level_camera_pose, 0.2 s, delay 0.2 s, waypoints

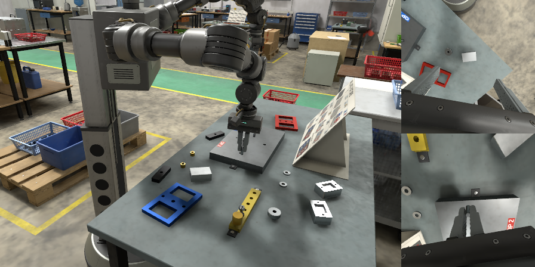R 164 489 903, 0 100 -1, -95 0 31, 9. L 271 297 1472, 0 100 0, 0 0 100, 110. Base. Camera 1422, 1 44 90, 100 -3 0
R541622476500600499405500531009 L568574618500600500500500600110 B500500500

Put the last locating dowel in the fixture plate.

R542626489500600500405500531000 B500500501
